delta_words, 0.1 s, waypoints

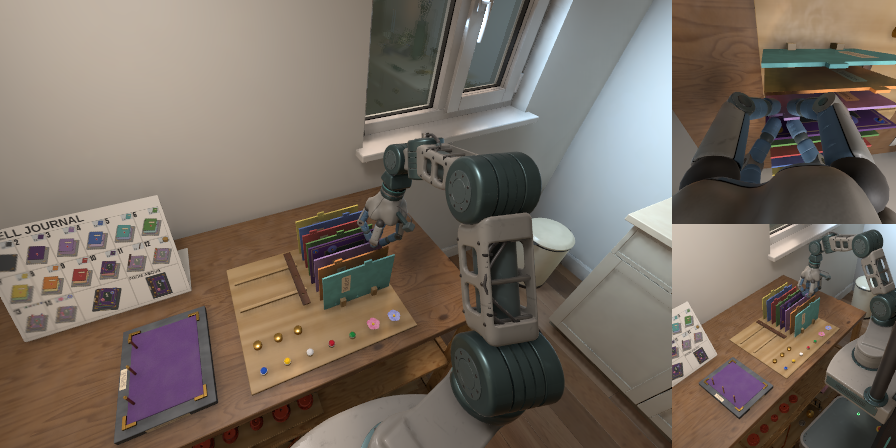R 115 629 608, -15 99 -1, -92 -13 38, 19, tips 0 -19 158, 19 0 157, 0 19 157, -19 0 157. Base. Camera 795, 0 69 73, 100 0 0

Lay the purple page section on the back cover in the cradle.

R left 1 down 14 away 1 tipaway 0 close 1t500501500i501500500m500500500r500500500 B500500500
